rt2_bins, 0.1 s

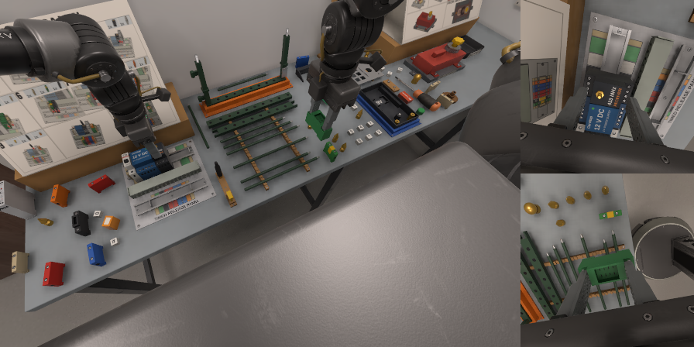R 390 -331 978, 0 -1 -100, -100 0 0, 47. L 569 75 881, 0 1 -100, -100 0 0, 54. Base. Camera 109 -29 1389, 43 -21 -88, -44 -90 0

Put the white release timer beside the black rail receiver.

0 128 128 128 128 128 128 176 129 137 142 129 129 128 111 128 128 128
